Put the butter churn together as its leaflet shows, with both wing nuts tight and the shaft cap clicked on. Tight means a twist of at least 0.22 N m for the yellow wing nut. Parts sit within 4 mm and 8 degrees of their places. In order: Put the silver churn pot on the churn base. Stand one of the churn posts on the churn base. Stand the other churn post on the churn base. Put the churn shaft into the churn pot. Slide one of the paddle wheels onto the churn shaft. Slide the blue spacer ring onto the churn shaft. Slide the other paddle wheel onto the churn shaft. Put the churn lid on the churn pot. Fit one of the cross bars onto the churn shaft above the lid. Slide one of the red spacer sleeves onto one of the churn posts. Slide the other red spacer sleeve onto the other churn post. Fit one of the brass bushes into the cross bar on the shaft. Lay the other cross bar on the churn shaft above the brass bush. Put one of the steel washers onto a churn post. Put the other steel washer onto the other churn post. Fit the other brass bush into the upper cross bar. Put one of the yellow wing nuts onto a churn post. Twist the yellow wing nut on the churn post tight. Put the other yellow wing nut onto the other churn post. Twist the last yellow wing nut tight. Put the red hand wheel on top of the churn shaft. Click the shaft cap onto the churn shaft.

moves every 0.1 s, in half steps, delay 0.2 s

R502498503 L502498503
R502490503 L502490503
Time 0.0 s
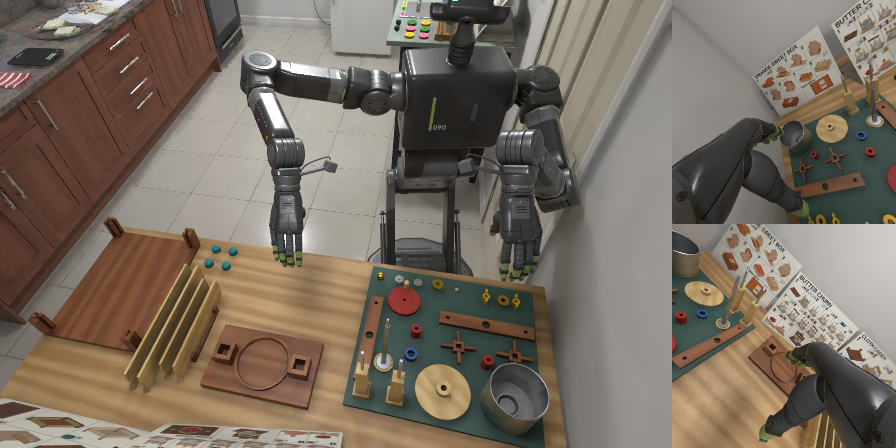C548 R469694413500600500499500400096t515488623i521606624m504606625r487607622l472604602e444635511 L580675388500600500501500600096t515512623i521394624m504394625r487393622l472396602e630681439

R502476503e498488501 L502476503e494480502
R503458500e498470501 L502458503e489466505
R503448500e498456501 L502450503e486458508
R501454502e500454500 L503456500e489460508
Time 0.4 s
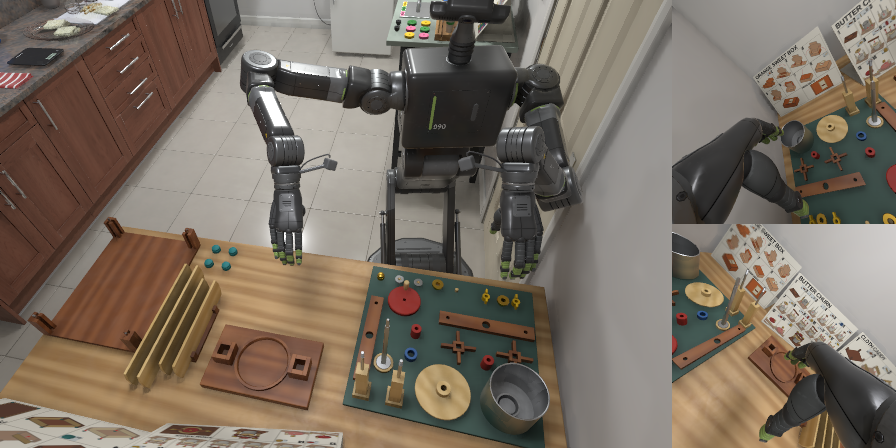C548 R469689413500600500499500400096t515488623i521606624m504606625r487607622l472604602e444633512 L580669388500600500501500600096t515512623i521394624m504394625r487393622l472396602e629677440

R501466502e500462500 L503468500e493468507
L503484500e495482503
Le497498502
hold
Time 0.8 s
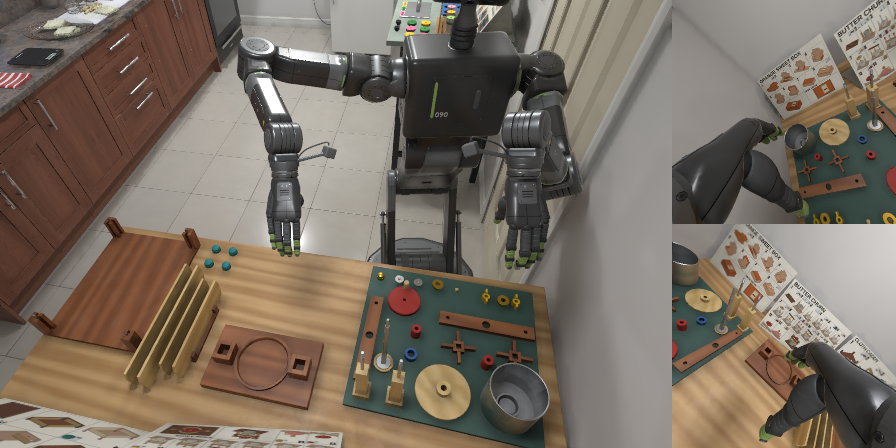C548 R469684413500600500499500400096t515488623i521606624m504606625r487607622l472604602e444625511 L580664387500600500501500600096t515512623i521394624m504394625r487393622l472396602e628671441

hold
hold
hold
R504496502 B501498497
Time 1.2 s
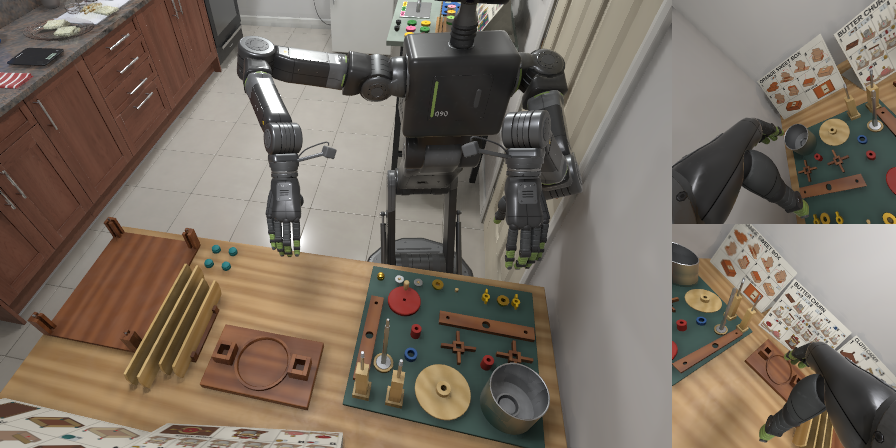C548 R469684413500600500499500400096t515488623i521606624m504606625r487607622l472604602e444625511 L580665388500600500501500600096t515512623i521394624m504394625r487393622l472396602e628671441

B503492490
B505485480
B508477470
B510469461
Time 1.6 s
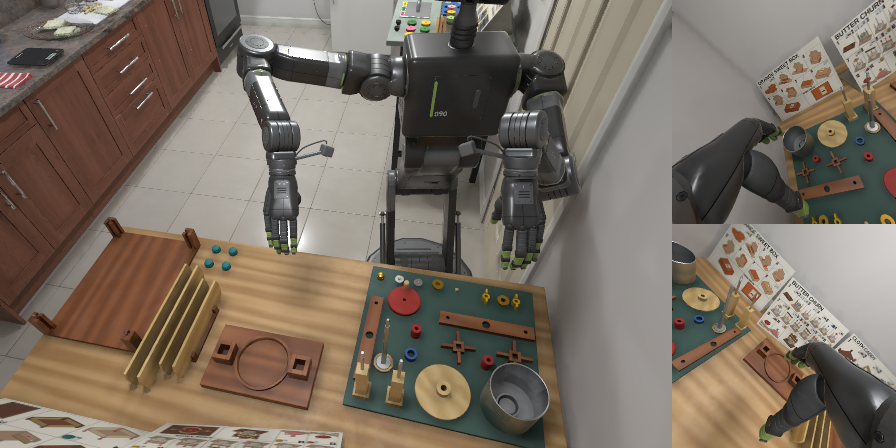C548 R462683416500600500495500400096t515488623i521606624m504606625r487607622l472604602e440625514 L571664386500600500505500600096t515512623i521394624m504394625r487393622l472396602e622671439

B512462452
B513457444
B514452438
B515448432
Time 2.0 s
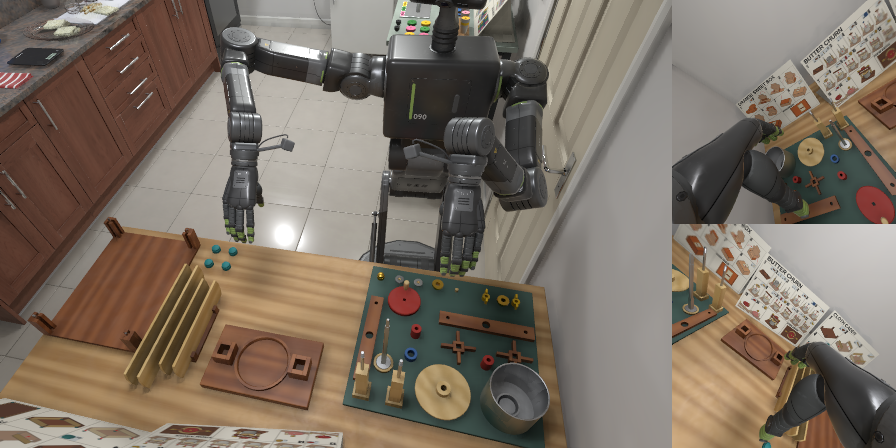C548 R434684428500600500482500402096t515488623i521606624m504606625r487607622l472604602e425625529 L538665384500600500518500598096t515512623i521394624m504394625r487393622l472396602e594671429

B516445429
B517442425
B517441425
B517442425
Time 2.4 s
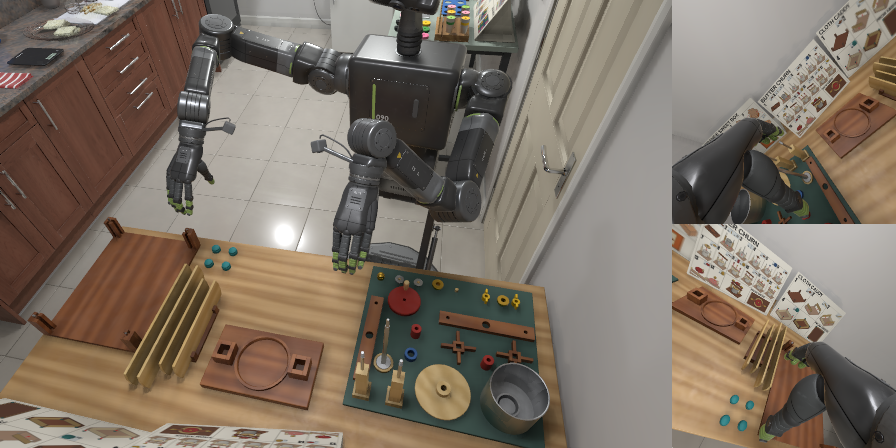C548 R388684459500600500459500409096t515488623i521606624m504606625r487607622l472604602e406626556 L479665392500600500541500591096t515512623i521394624m504394625r487393622l472396602e550671422

B517443426
B516445429
B515449434
B514454440
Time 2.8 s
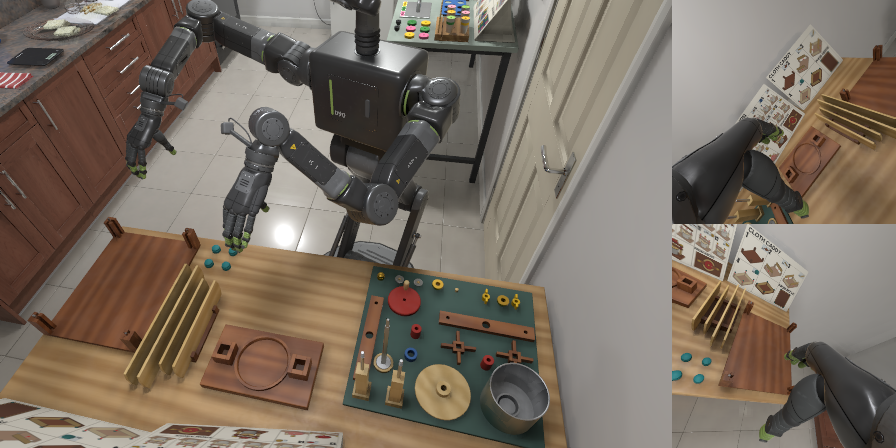C548 R358684492500600500442500418096t515488623i521606624m504606625r487607622l472604602e393626587 L434664408500600500558500582096t515512623i521394624m504394625r487393622l472396602e504671425

B513458446
B511465454
B509472463
B507479473
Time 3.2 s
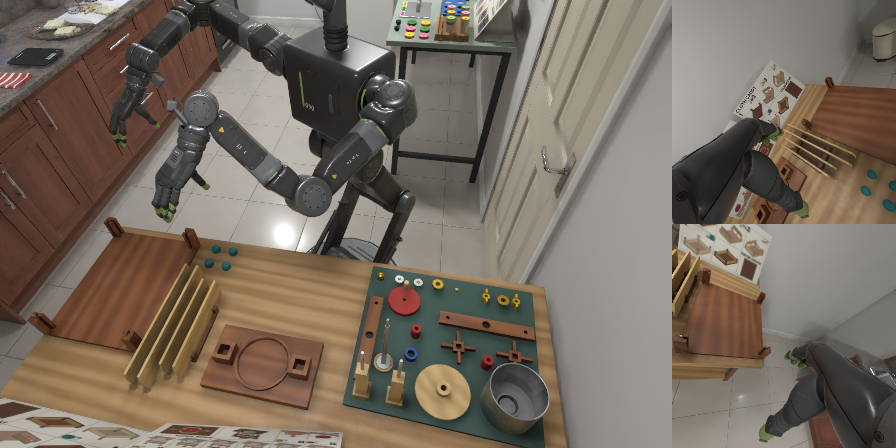C548 R337684524501600500430500429096t515488623i521606624m504606625r487607622l472604602e387625612 L399664429501600500570500571096t515512623i521394624m504394625r487393622l472396602e471671433

B505486483
B502494492
hold
hold
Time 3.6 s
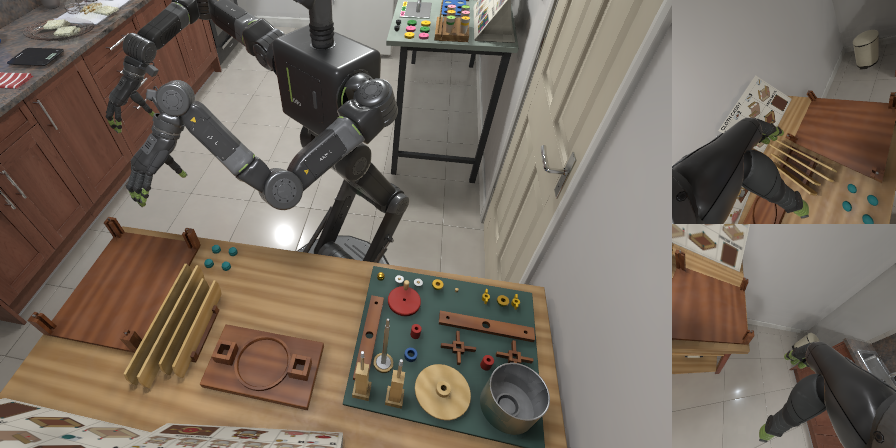C548 R331684536500600500426500433096t515488623i521606624m504606625r487607622l472604602e386625621 L387664437500600500574500567096t515512623i521394624m504394625r487393622l472396602e460671438

hold
hold
hold
R501498502 L501498502t500501500i500499500
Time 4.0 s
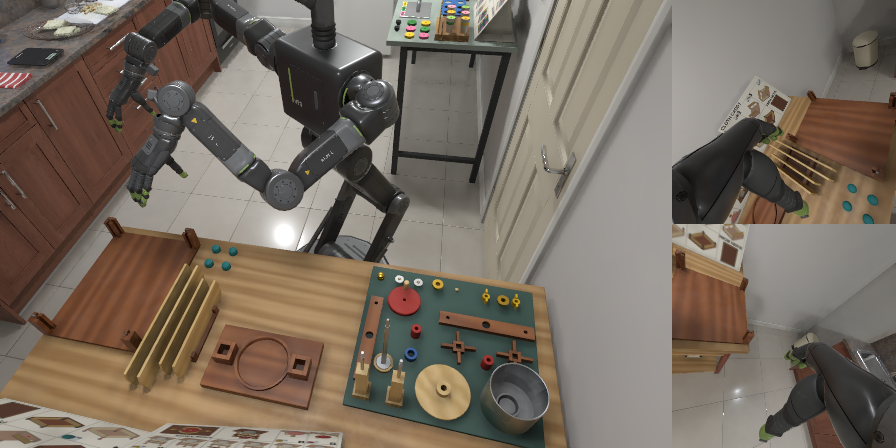C548 R332684535500600500426500433096t515488623i521606624m504606625r487607622l472604602e386625621 L388664437500600500574500567096t515512623i521394624m504394625r487393622l472396602e460671438

Lt500506498i500493497m500496498r500499499
Lt500514493i500484491m500489494r500492496l500496497
Lt502520487i500479485m500481487r500484490l499489492
Lt502519486i500483487m500481486r500482488l499485488
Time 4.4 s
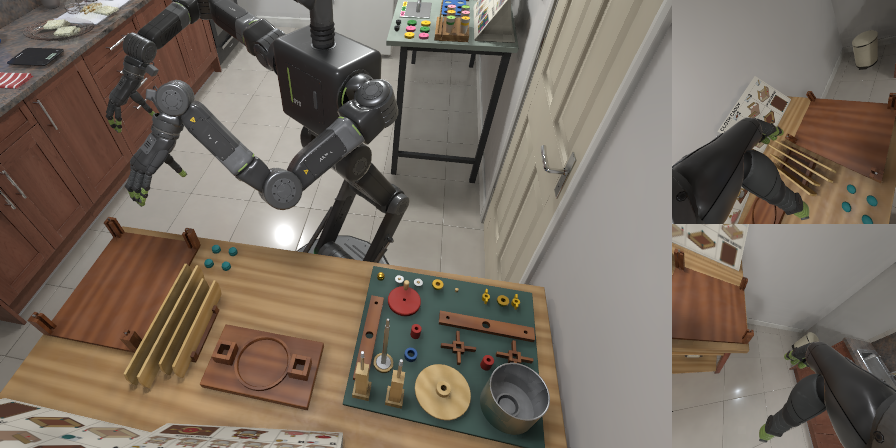C548 R332684535500600500426500433096t515488623i521606624m504606625r487607622l472604602e386625621 L388664437500600500574500567096t515518621i521389622m504390623r487391620l472395602e460671438

Lt499511491i500489490l498485486
L503498500t499504495i500494494m500493494r500493494
Lt499501498r500494495
Lm500499499r500496496l499497496
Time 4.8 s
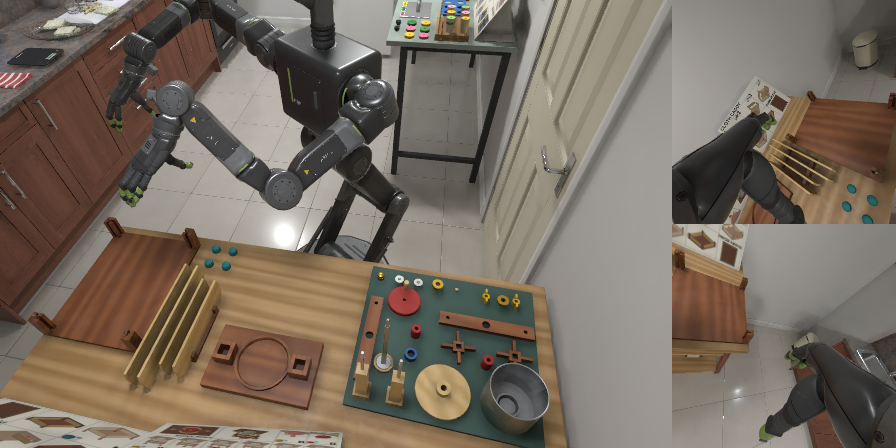C548 R332684535500600500426500433096t515488623i521606624m504606625r487607622l472604602e386625621 L388665437500600500574500567096t515536608i521371608m504371609r487373608l471381590e460671438

L511498495t499495505i500506505m500505505r500503503l500499499e508496487
R504496499 L528502488500498500500i500506505m500505505e528488460
R507494500 L553508475500494500500m500505504r500505504e554486435
R512492499 L582514459500492500500t500495502i500503501m500502500e580488419
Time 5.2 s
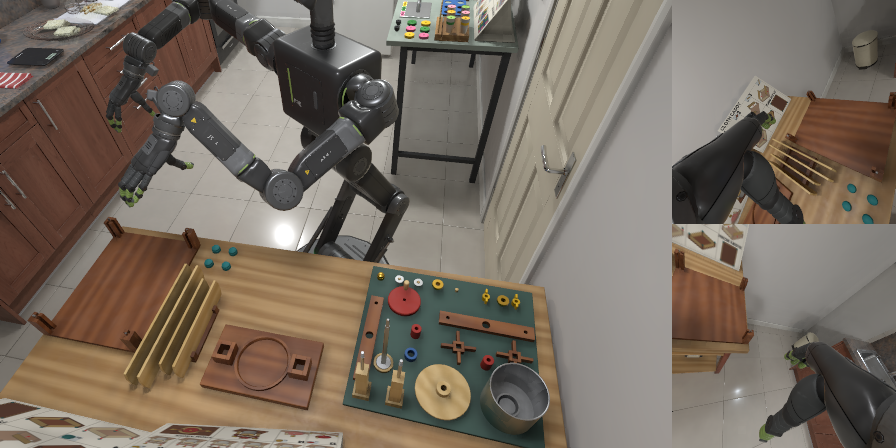C548 R332684536500600500426500433096t515488623i521606624m504606625r487607622l472604602e386625621 L389665436500600500574500567096t515533611i521374611m504373612r487373609l471380589e462671435

R514490500 L601518448500492500500t501500499i500501500m500501500e597494416
R517488500 L611520446503490500500t500499500i500502501m500501501e606500425
R520488503 L611520446503490500500t500495503i500504503m500503502e610500434
R520486503 L609520447502490499500t500489506i500507504m500504502e608506448
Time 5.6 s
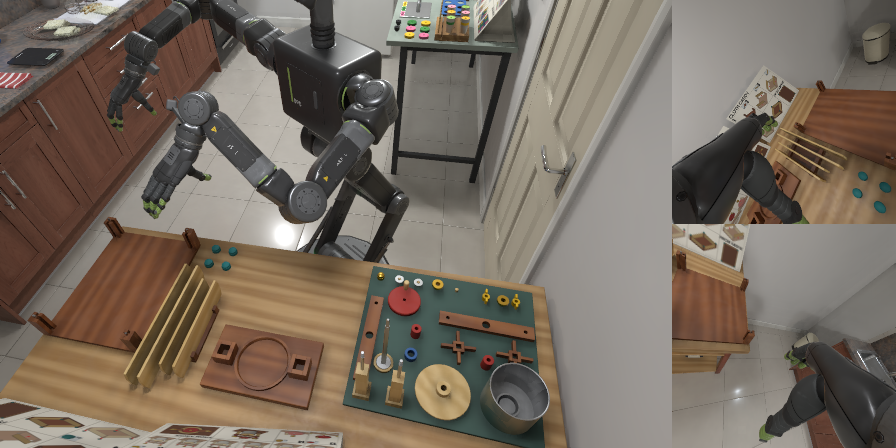C548 R334682535500600500426500433096t515488623i521606624m504606625r487607622l472604602e387626622 L407668427500600500570500571096t515530612i521377612m504375613r487375610l471380589e480669419

R522484504 L611520446499490498500m500504501
R524482503 L611520446502490499500t500505497i500495497m500498499
R530482504 L611520446502490499500i500493497
R530480504 L610522444502490499500i500494497
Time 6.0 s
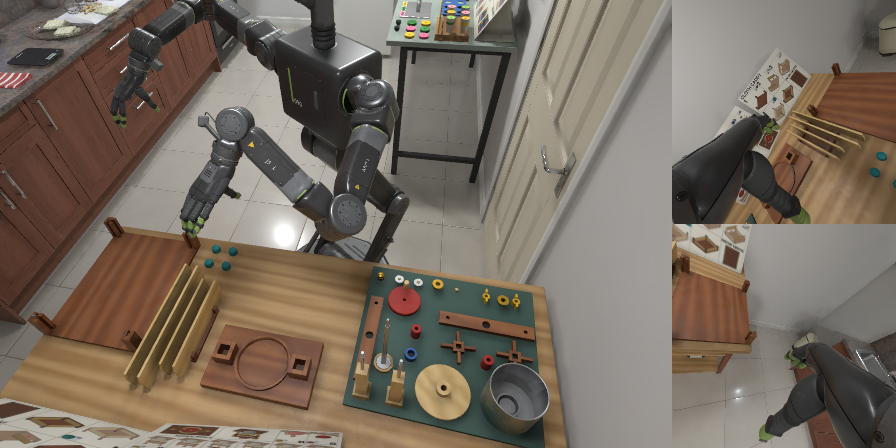C548 R337680536500600500426500433096t515488623i521606624m504606625r487607622l472604602e388629624 L428673417500600500565500576096t515522616i521382615m504379614r487375610l471380589e501672411

R532478504 L610522444499490498500
R532478504 L610520444499490498500
R534478503 L611520446500490500500t500501500
R533476506 L610520444500490500500
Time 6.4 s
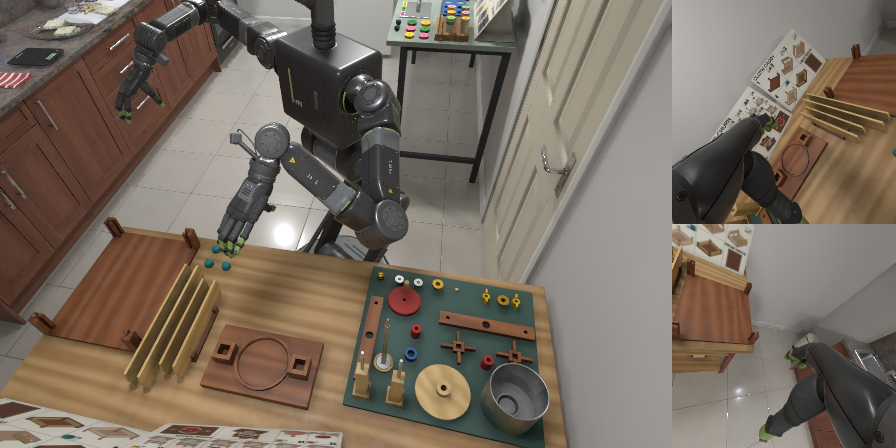C548 R343676537500600500426500433096t515488623i521606624m504606625r487607622l472604602e390633627 L449677406500600500560500580096t515530612i521376612m504376613r487375610l471380589e525675409

R533476506 L608522445500490500500e647464528
R535476505 L605520448500490500500
R532480504 L594518453500490500500
R525484504 L572512464
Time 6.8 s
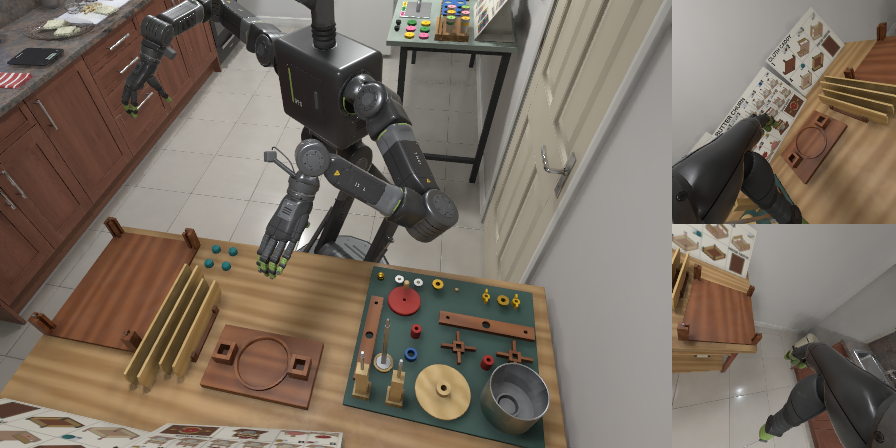C548 R350672538500600500426500433096t515488623i521606624m504606625r487607622l472604602e393631629 L470681396500600500554500584096t515531612i521376612m504376613r487375610l471380589e554669414

R517488503 L552508473500494500500e572440532
R511490502 L537506479e539484524
R510492500 L535508480502496499500
R513490501 L541510476500496497500
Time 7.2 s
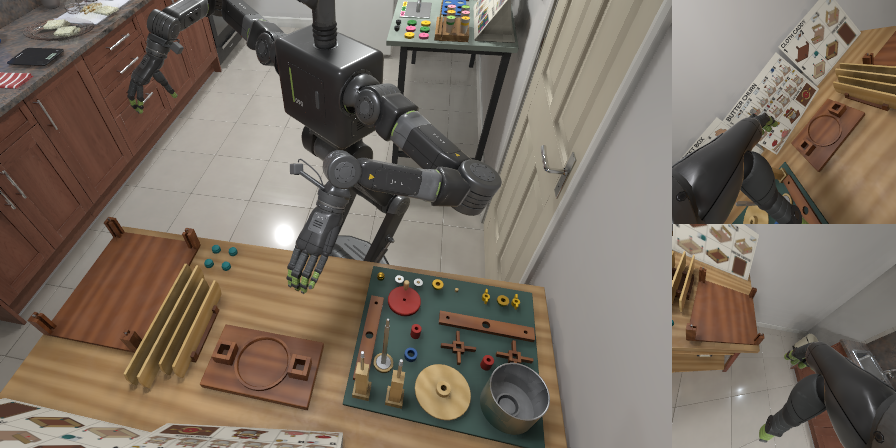C548 R354669539500600500426500433096t515488623i521606624m504606625r487607622l472604602e395628630 L483684390499600500551500586096t515531612i521376612m504376613r487375610l471380589e570658421

R521484502 L568514464499494498500
R530478504 L591520452500492500500
R537474503 L609524447500488500500
R537474503 L611522446500488497500
